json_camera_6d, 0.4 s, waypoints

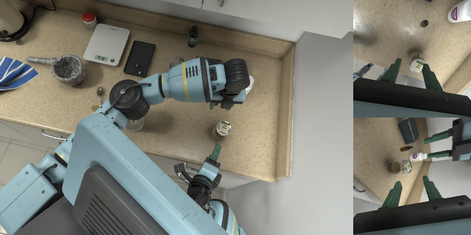R 127 121 794, 40 -59 71, 24 -68 -70, 50. L 156 -40 847, -4 37 93, 100 5 2, 50. Base. Camera 962, 5 -36 -93
{"right": {"position": [0.127, 0.121, 0.794], "rotation": [-0.887, -0.443, 0.129, 0.237, -0.678, -0.696], "gripper": 0.050}, "left": {"position": [0.156, -0.040, 0.847], "rotation": [0.038, -0.928, 0.371, 0.999, 0.048, 0.019], "gripper": 0.050}, "base": [0.000, 0.000, 0.000]}

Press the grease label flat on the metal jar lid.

{"done": true}
